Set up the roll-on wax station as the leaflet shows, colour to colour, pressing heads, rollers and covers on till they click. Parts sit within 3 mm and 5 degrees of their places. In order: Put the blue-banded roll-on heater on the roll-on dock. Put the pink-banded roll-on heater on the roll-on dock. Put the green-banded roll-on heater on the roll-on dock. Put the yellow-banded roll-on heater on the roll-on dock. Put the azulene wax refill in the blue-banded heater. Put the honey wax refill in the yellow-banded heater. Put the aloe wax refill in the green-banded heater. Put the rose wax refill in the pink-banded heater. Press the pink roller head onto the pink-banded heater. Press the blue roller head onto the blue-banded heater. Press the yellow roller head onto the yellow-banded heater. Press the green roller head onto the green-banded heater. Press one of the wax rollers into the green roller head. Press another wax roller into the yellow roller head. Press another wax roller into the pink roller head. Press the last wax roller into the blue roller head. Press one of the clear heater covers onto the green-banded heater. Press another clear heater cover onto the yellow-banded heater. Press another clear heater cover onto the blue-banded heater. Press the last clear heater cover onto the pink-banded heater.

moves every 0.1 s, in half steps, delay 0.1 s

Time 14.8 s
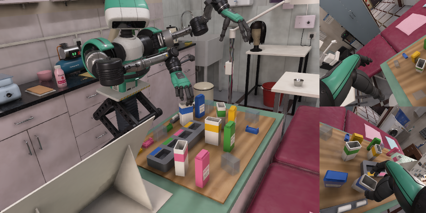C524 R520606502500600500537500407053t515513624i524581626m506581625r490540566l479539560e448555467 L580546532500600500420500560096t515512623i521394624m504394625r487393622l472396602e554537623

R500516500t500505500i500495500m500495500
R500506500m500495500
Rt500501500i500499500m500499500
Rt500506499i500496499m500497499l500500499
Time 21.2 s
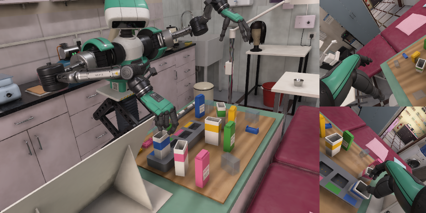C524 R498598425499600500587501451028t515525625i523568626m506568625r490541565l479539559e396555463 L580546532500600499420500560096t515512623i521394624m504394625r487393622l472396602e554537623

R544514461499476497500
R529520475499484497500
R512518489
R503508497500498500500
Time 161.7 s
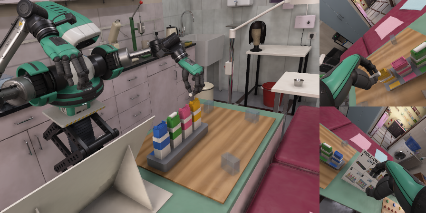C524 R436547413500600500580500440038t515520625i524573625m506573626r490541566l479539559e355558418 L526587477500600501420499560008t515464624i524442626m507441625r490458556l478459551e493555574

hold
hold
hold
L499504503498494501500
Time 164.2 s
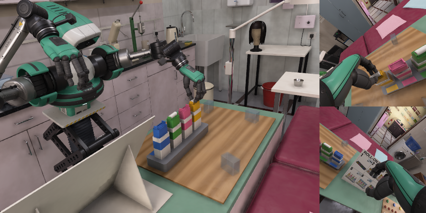C524 R436547413500600500580500440038t515520625i524573625m506573626r490541566l479539559e356558418 L526593476500600500417500556008t515464624i524442626m507441625r490457556l478458551e493557574

hold
hold
Lt502482493
L500500500
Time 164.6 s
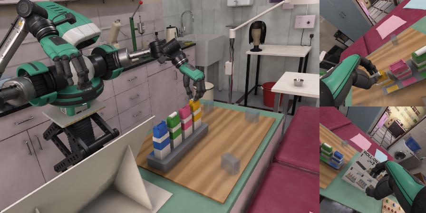C524 R436547413500600500580500440038t515520625i524573625m506573626r490541566l479539559e355558418 L526592476500600499417500556008t515464624i524442626m507441625r490457556l478458551e493557574

L500504500
L500508500t501486495i498508497m499506497
L500508500t500495499i499503499m500502499
L498504501t500501500i500499500m500499500
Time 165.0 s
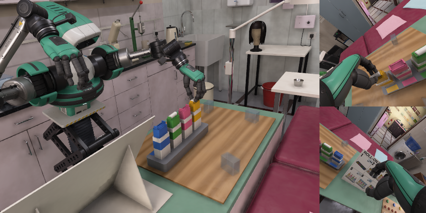C524 R436547413500600500580500440038t515520625i524573625m506573626r490541566l479539559e355558418 L526593476500600500417500556008t515464624i524442626m507441625r490457556l478458551e493557574

L499502503t500501500i500499500m500499500
Lt500502500i500498500m500498500
Lt500502500i500498500m500498500
L500502500t500506500i500493500m500494500r500501501l500501501
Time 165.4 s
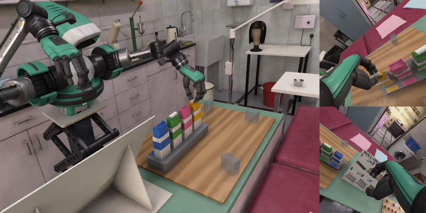C524 R435547413500600500580500440038t515520625i524573625m506573626r490541566l479539559e355558418 L526593476500600499417500556012t515467624i524440626m507439625r490457556l478458551e493557575

Lt500508500i500492500m500493500r500500503l500500503
Lt500506500r500502506l501502505
Lr500501504l500501503
Lr500503504l501502505
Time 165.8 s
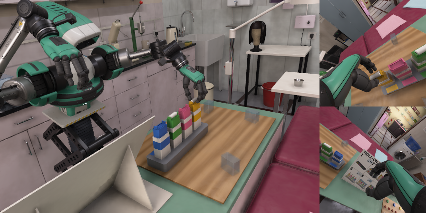C524 R436547413500600500580500440038t515520625i524573625m506573626r490541566l479539559e355558418 L526594476500600500417500556026t515474624i524433626m507433625r490458559l478459554e493557575

L505494507r500502503
L513486519r500501503l501501503
L528496539500502500500t500503500i500497499m499497500r500500502l500500502
L542522559500504500500r500500502l500500501
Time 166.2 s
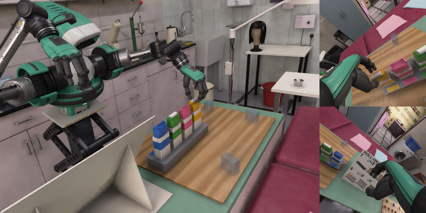C524 R436547413500600500580500440038t515520625i524573625m506573626r490541566l479539559e355558418 L527592477500600500417500556028t515474624i524432626m507432625r490461564l479461558e493557576

L548546576r500500502
L544554584500504500500i500499500m500499500e496520573
L529552589500504500500
L512548595500504500500
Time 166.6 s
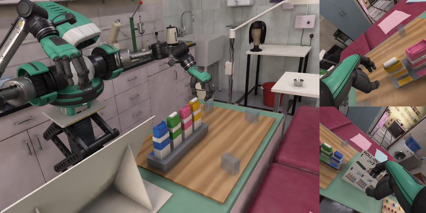C524 R436547413500600500580500440038t515520625i524573625m506573626r490541566l479539559e355558418 L537600492500600500419500558033t515477624i524429625m506429625r490460566l479461559e494561589

L495546599
L484540599502504499500
L475538598
L469536598501504502500
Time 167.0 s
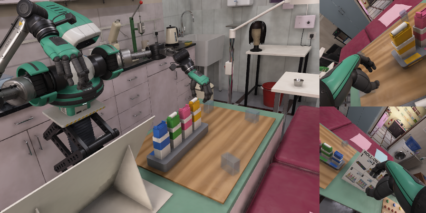C524 R436547413500600500580500440038t515520625i524573625m506573626r490541566l479539559e355558418 L536610515501600500420501561034t515477624i524429625m506429625r490460566l479461559e487567613

L470534595501504502500
L472534588
L478534569500502500500
L486534545
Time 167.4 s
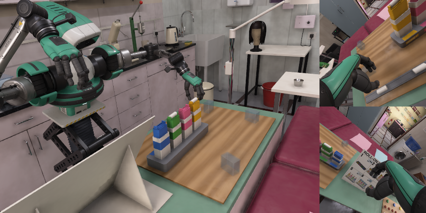C524 R436547413500600500580500440038t515520625i524573625m506573626r490541566l479539559e355558418 L531617532501600500422501562034t515477624i524429625m506429625r490460566l479461559e478569626

L493526524501502502500
hold
hold
hold
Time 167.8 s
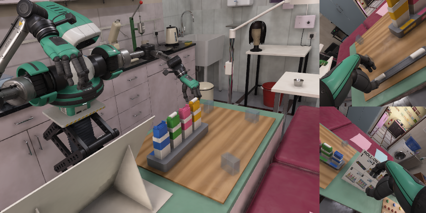C524 R436547413500600500580500440038t515520625i524573625m506573626r490541566l479539559e355558418 L529622538500600500422500563034t515477624i524429625m506429625r490460566l479461559e473570631

hold
hold
L494506500500498500500
L487514500502494499500
L490526501
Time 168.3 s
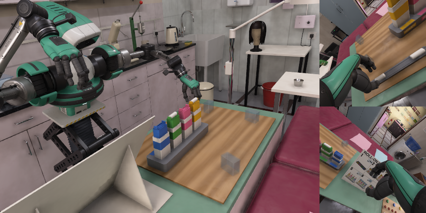C524 R436547413500600500580500440038t515520625i524573625m506573626r490541566l479539559e355558418 L529622538500600500422500563034t515477624i524429625m506429625r490460566l479461559e473570631

L496530501t500497500i500502500m500503500
L498522501t500495500i500504500m500505500
L500510500i500504500
Lt500496500i500504500m500504500
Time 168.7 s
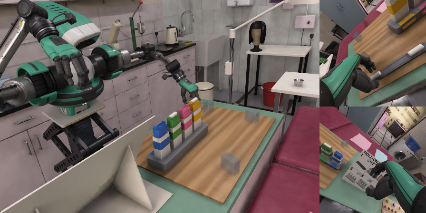C524 R436547413500600500580500440038t515520625i524573625m506573626r490541566l479539559e355558418 L527627538500600501421500561029t515475624i524430625m506431625r490460566l479461559e473570631

Li500501500m500501500
Lt501492498i499503499m500504498r500499498l500500498
Lt500497500i500504500m500504500r500499500l501500500
Lt500497500m500504500l500500501
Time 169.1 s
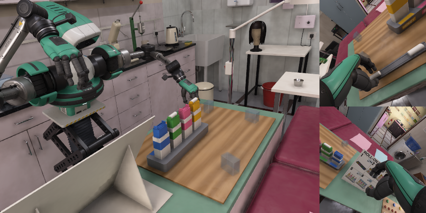C524 R436547413500600500580500440038t515520625i524573625m506573626r490541566l479539559e355558418 L527628538500600501421500561018t515468624i524435625m506436624r490460565l479461559e474570631

Lt500499501m500503501l500500501
Lt500497500i500504500m500504500
Lt500497500i500504500m500504500
Lt500496500i500504500m500505500
